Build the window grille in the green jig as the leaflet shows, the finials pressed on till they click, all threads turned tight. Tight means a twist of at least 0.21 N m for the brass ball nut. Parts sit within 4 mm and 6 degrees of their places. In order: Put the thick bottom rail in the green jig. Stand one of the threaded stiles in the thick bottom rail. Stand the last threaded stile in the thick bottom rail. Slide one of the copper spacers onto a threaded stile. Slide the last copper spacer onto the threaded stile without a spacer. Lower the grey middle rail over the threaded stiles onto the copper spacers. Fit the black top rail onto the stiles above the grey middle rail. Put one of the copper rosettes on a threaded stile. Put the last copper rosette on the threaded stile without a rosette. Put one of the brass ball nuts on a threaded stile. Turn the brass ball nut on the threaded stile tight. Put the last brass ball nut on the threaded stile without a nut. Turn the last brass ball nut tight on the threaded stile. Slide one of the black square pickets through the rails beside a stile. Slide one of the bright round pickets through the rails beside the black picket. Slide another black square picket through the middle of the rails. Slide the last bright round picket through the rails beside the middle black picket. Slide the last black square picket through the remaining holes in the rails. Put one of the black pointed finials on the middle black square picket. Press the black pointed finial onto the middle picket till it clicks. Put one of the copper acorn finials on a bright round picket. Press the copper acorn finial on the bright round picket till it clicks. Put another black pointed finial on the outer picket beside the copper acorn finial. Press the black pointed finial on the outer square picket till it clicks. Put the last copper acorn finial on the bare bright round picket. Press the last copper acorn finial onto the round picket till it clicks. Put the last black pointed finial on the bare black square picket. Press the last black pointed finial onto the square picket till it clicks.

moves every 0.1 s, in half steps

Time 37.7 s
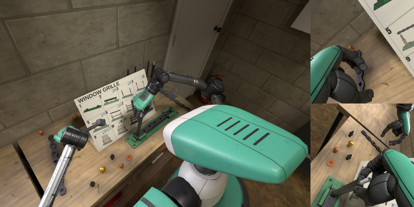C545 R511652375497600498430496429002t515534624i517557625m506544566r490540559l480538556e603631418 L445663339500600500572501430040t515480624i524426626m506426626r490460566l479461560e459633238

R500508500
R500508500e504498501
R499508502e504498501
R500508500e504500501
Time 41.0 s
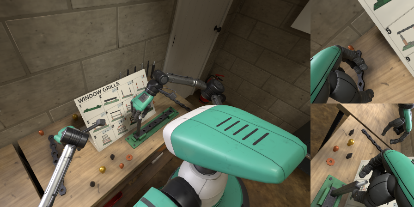C545 R510653375497600498430496429014t515526625i515568626m507543573r490540565l479539559e604631418 L445663339500600500572501430040t515480624i524426626m506426626r490460566l479461560e459633238

R500444500m500501501
R502442508500506500500
R503442524502514501500
R507444550503522502500e521474497
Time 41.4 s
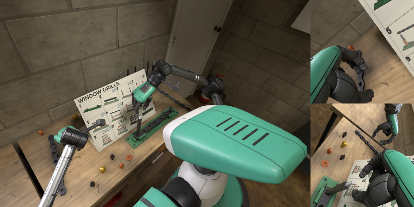C545 R510641379496600499425496434015t515526625i515568626m507544574r490540566l479539559e602627417 L445663339500600500572501430040t515480624i524426626m506426626r490460566l479461560e459633238

R510446574504530501500
R517454590504536501500
R520462600506538502500
R522470604507536500500
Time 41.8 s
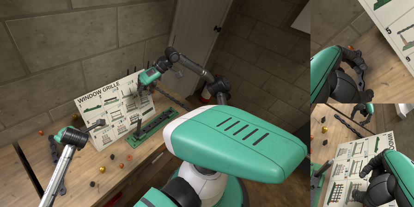C545 R514632398495600503411497455015t515526625i515568626m507544574r490540566l479539559e609624417 L445663339500600500572501430040t515480624i524426626m506426626r490460566l479461560e459633238

R522474604507536500500
R524480605507536500500e529492496
R525484606507536500500e525490495
R527488604508536498500e517492497
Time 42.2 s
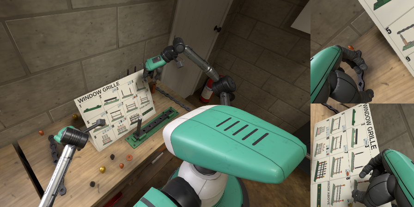C545 R519628421497600509402499479015t515526625i515568626m507544574r490540566l479539559e614622416 L445663339500600500572501430040t515480624i524426626m506426626r490460566l479461560e459634238

R524492605507536497500e511492498
R521498605506536499500
R521500605507536500500
R520506607508536498500
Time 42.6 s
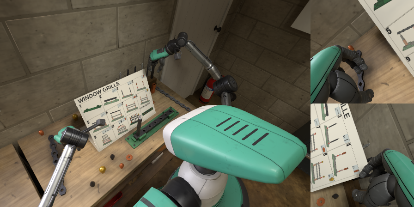C545 R523627443501599513400500505015t515526625i515568626m507544574r490540566l479539559e616621415 L445663339500600500572501430040t515480624i524426626m506426626r490460566l479461560e459634238

R517508608507536497500
R514512605507536497500
R511516606507536497500
R507520605507536497500
